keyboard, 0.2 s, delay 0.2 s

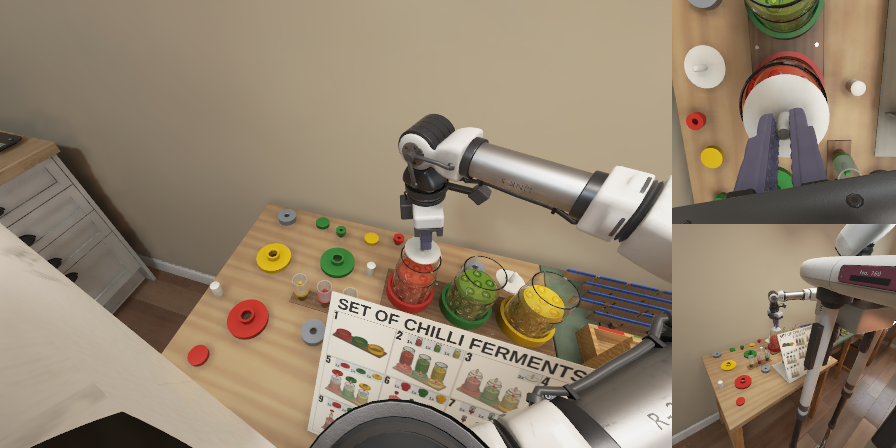R 181 450 382, 21 98 -2, -13 1 -99, 11. Base. Camera 671, 0 73 69, 100 0 0

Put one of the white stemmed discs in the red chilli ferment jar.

> d2 f17 w1 x11
